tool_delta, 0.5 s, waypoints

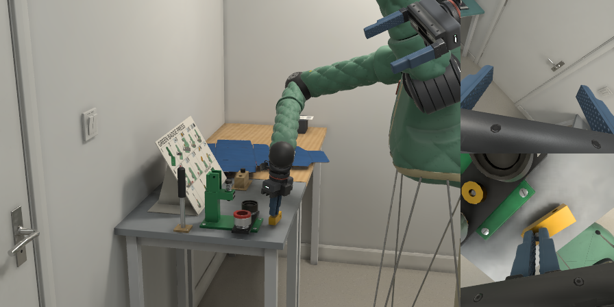R 141 790 2011, -11 99 10, 69 0 73, 7. L 273 139 1142, -91 40 -4, -22 -41 89, 110. Base. Camera 842, 0 28 96, 100 1 0

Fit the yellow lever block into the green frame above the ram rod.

R545479401509501457493 L500500499500500500500
